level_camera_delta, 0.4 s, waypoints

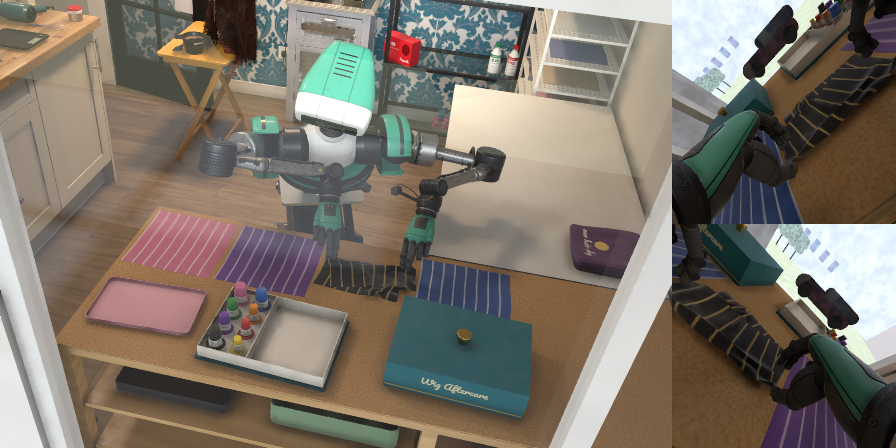R 63 1151 1444, -3 98 -22, 1 -22 -98, 34, tips 15 23 125, 24 71 125, 7 71 125, -10 40 66, -22 39 59. L 284 1152 1413, -3 98 -21, 37 21 91, 34, tips 15 -22 125, 23 -72 126, 7 -71 125, -10 -41 66, -21 -39 60. Base. Camera 1993, 4 59 81, 100 -7 0

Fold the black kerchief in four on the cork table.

R496484466513500498501t500499500i500500500m500500500r500500500l500500500 L495484467514500498500t500500500i500500500m500500500r500500500l501500499 B500500500
